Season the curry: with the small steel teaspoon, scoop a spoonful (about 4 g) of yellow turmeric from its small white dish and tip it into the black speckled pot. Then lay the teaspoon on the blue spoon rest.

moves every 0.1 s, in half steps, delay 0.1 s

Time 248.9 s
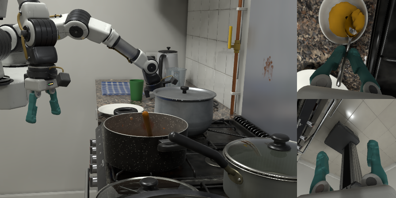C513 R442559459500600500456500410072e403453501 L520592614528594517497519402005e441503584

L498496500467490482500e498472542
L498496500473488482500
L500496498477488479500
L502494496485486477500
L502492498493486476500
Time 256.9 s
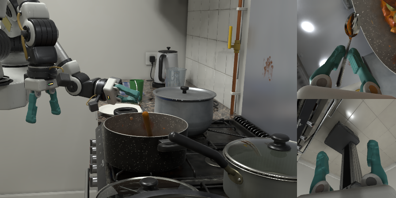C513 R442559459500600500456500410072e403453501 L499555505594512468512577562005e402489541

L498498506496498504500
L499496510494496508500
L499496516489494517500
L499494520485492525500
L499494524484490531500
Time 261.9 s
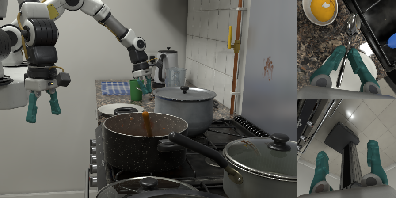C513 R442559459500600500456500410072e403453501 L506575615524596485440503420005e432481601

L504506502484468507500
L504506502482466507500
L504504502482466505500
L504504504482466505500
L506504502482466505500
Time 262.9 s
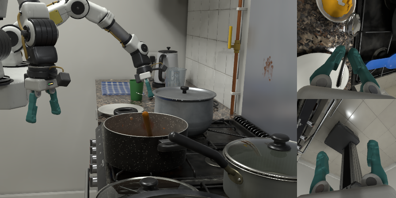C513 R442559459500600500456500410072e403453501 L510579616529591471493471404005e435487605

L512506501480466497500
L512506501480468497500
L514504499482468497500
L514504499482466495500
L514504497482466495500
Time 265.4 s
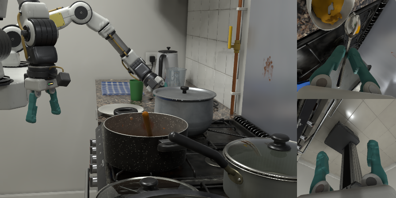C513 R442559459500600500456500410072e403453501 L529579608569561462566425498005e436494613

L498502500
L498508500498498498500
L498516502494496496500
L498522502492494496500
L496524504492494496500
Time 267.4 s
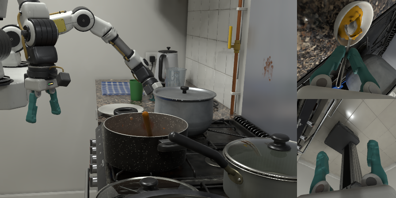C513 R442559459500600500456500410072e403453501 L523589615549579463566439457005e439500610

L489504511518532503500
L489504513518532501500
L491504513518534499500
L491502513518532499500
L493502514520532499500
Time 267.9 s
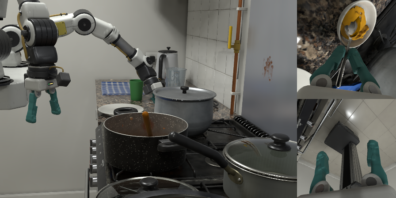C513 R442559459500600500456500410072e403453501 L521590618538585464552448432005e440503610

L493502514522530499500
L493502514526528498500
L493500512528524498500
L495500510530520496500
L494502508532518494500
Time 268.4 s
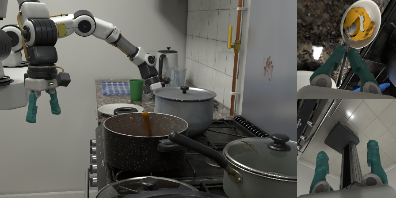C513 R442559459500600500456500410072e403453501 L520591621532592477529467410005e441503607

L496502506534514494500
L496498504536510492500
L496498504535508490500
L498496502533508490500
L498496502529506488500
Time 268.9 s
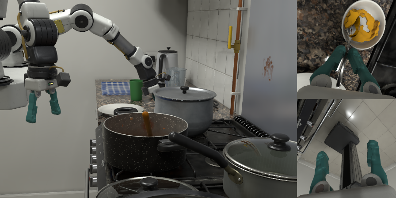C513 R442559459500600500456500410072e403453501 L519592623537593499519492402005e440499599

L498496500523504485500
L498496500517500483500
L500492498511500479500
L500492498505500478500
L500490498501500478500
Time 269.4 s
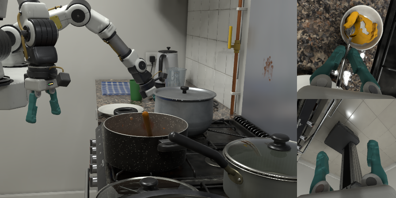C513 R442559459500600500456500410072e403453501 L520590622553584513517505402005e438492598

L498490498499500482500
L498490500499500486500
L500492500
hold
hold
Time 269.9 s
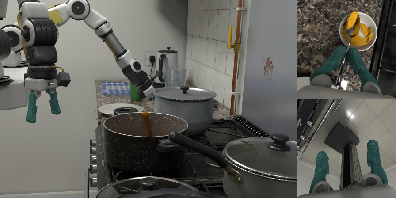C513 R442559459500600500456500410072e403453501 L520589622561578513517503402005e436490607

hold
hold
hold
hold
L487494489500502498500
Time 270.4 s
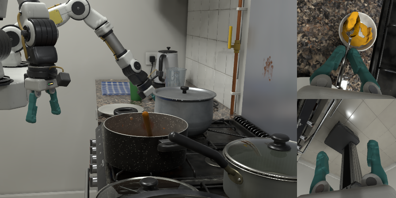C513 R442559459500600500456500410072e403453501 L520589622561579513517503402005e436490607

L476488473
L459480452498500498500
L446476433
L437472420498500498500
L433470414
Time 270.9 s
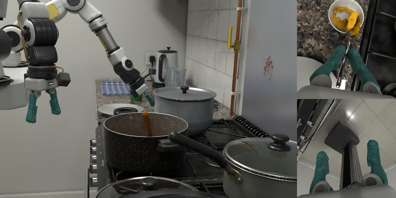C513 R442559459500600500456500410072e403453501 L509584608562577512517502401005e430480606

L431470416
L433472416498500500500
L435472414498502498500
L437470412498504498500
L444468407498510500500
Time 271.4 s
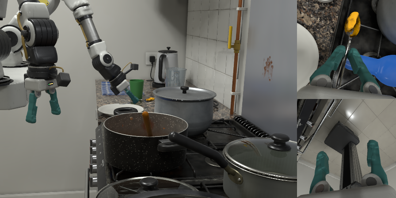C513 R442559459500600500456500410072e403453501 L492576586564577510515500401005e422469596

L454468403500516500500
L466468398500522500500
L472466393500526500500
L476464395500528500500
L480466397500528500500
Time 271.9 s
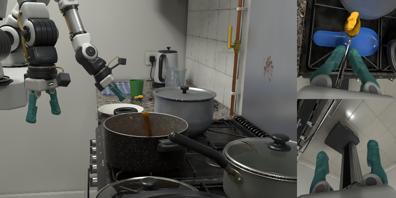C513 R442559459500600500456500410072e403453501 L483569561564577499498500400005e415464588

L488472403502530500500e493498478
L498478406504534498500
L513484411506536498500
L521488417508536498500
L527490420508536496500
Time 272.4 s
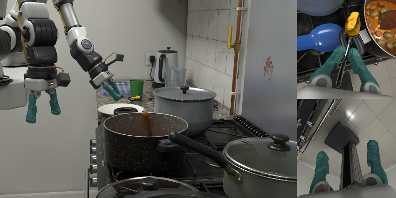C513 R442559459500600500456500410072e403453501 L484563534562577482466505406005e414465580

L527490420508538496500
L528490424510536495500
L526490430512534493500
L521492447518528493500
L514492465525522490500
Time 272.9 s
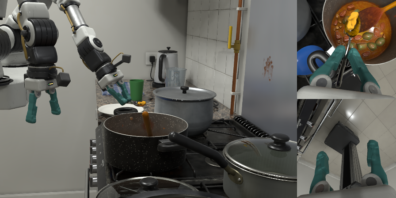C513 R442559459500600500456500410072e403453501 L491561514558577473440517422005e420472574

L509494481531516490500
L503496488533512488500
L503496490533512486500
L503494490533514486500
L503494490533514486500
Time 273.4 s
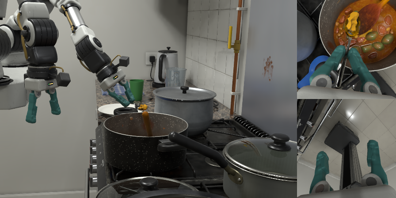C513 R442559459500600500456500410072e403453501 L493561510563577486434542438005e421476570

L504496492533514486500
L503496490533516484500
L503496490531516482500
L503494490531516482500
L503494490531516482500
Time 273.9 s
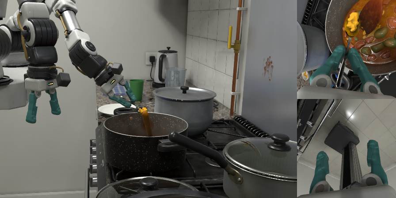C513 R442559459500600500456500410072e403453501 L494560507573568499435568466005e421481563

L502492494529514478500
L500490496527512476500
L498490500527512474500
L498488500526510472500
L498488502526510472500
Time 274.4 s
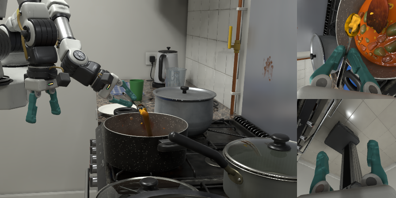C513 R442559459500600500456500410072e403453501 L495558506586551505450586493005e418483556

L498488502526510472500
L498488502526512472500
L498488502526512472500
L498488500527512474500
L498488500527512474500
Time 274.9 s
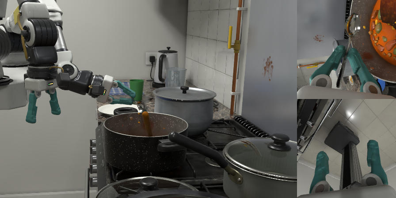C513 R442559459500600500456500410072e403453501 L495556506595529506470594517005e415486552

L498488502524512473500
L496490502524512473500
L498490502525512475500
L498488500523512477500
L498492500517510483500
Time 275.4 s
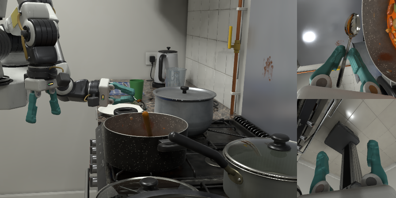C513 R442559459500600500456500410072e403453501 L496553505600506499495592540005e413490548

L496494502511506487500
L498496502506504494500
hold
hold
hold
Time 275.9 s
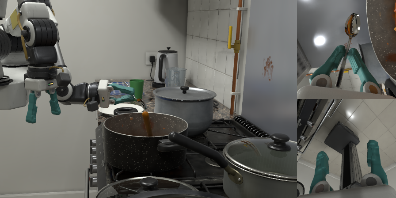C513 R442559459500600500456500410072e403453501 L496552505600499494504588547005e413491546

hold
hold
L498496504
hold
hold
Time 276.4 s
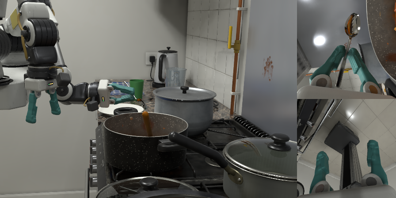C513 R442559459500600500456500410072e403453501 L496552505600499494504588547005e413491546

hold
L498498504498498504500
L498498508495498510500
L501498516491498519500
L503500522488498527500
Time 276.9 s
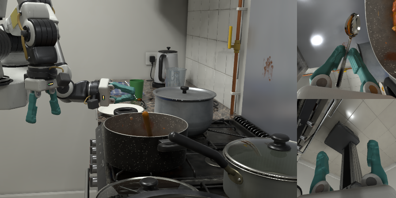C513 R442559459500600500456500410072e403453501 L496552507600506495497590544005e413488548

L503500522486498531500
L503498524484496533500
L503498524484496535500
L504498526486496537500
L504500526488494535500
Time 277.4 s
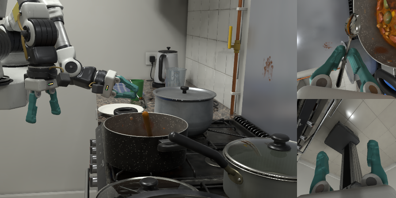C513 R442559459500600500456500410072e403453501 L497553512595532496471590532005e414480555

L502500530486492535500
L498502542484492531500
L495504556480490529500
L492506569477488525500
L489508577473486524500
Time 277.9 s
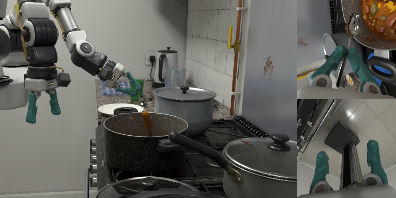C513 R442559459500600500456500410072e403453501 L498554525581558495443581514005e414471568

L489512581473486524500
L489512581473488526500
L489512581473488526500
L489512581473490524500
L489512581473490524500
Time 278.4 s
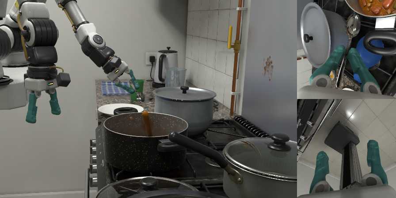C513 R442559459500600500456500410072e403453501 L496557545567573487426566488005e412464580

L489514579473490526500
L489516577473492526500
L490518573473496526500
L491532555475502525500
L494548530479508523500
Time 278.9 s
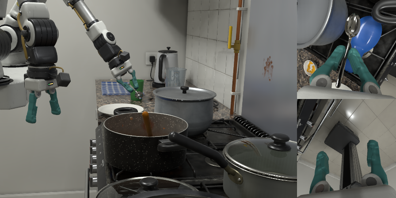C513 R442559459500600500456500410072e403453501 L494563563550582472414543472005e414463588

L498562506481516521500
L501570490483522519500
L503570482487522519500
L503564480489518517500
L501550480493512514500
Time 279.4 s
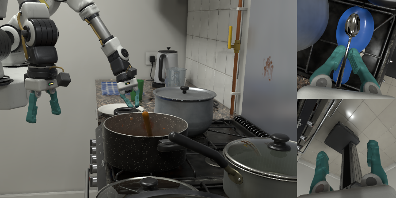C513 R442559459500600500456500410072e403453501 L494579561530584455405524481005e426474590

L501538482495506510500
L499526484496502508500
L499522486496500508500
L501520488496500508500
L501518490496500506500
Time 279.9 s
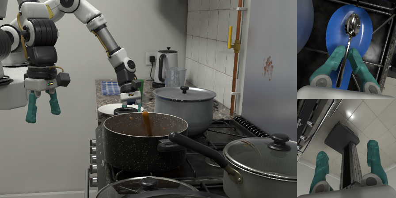C513 R442559459500600500456500410072e403453501 L495588556519585450402513484005e434485587

L500512492498500504500
L498506494
L500500498
hold
L498500502
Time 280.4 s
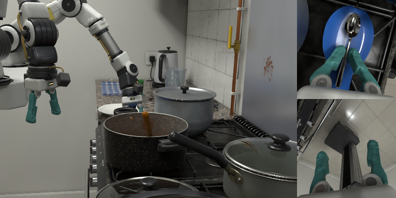C513 R442559459500600500456500410072e403453501 L496590554517585450402511484005e435487586

hold
hold
hold
L498498502500500502510
L498498502500500502508
